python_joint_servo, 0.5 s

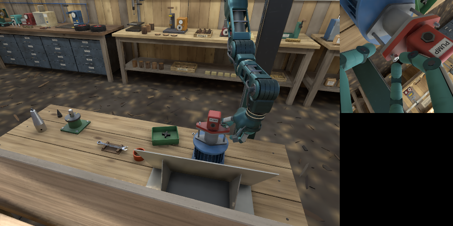R joints -109 44 46 -2 -93 154, -11 416 214, 49 -50 -72, 50 -51 70, 32, tips 0 -46 153, 12 7 153, -10 6 152. Torso joints 833. Base. Camera 3 1066 692, 29 -78 -56, -94 -34 -1
arm.servo_j([-1.898, 0.764, 0.801, -0.031, -1.631, 2.692])
arm.gripper.move(0.032)
arm.move_thumb(0.000, -0.046, 0.153)
arm.move_index(0.012, 0.007, 0.153)
arm.move_middle(-0.010, 0.006, 0.152)
torso.move(0.833)
base.move(0.000, 0.000, 0.000)

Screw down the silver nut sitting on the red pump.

arm.servo_j([-2.034, 0.483, 1.328, -0.063, -1.839, 1.975])
arm.gripper.move(0.033)
arm.move_thumb(0.000, -0.047, 0.153)
arm.move_middle(-0.011, 0.006, 0.152)
